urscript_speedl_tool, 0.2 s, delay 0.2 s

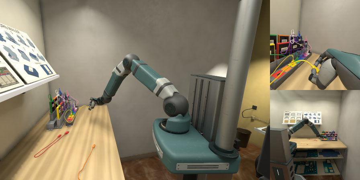R -372 384 1041, -62 78 5, -28 -28 92, 1, tips 19 36 106, 19 58 108, 6 45 63. Base. Camera 501, 1 20 98, 100 -3 0

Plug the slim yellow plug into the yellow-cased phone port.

speedl(in_tool([0.128, -0.048, -0.013, -0.20, 0.93, 0.36]), a=5)
rq_move(255)
set_thumb([0.000, 0.000, 0.000])
set_index([0.000, 0.000, 0.000])
set_middle([0.000, 0.000, 0.000])
set_base([0.000, 0.000, 0.00])
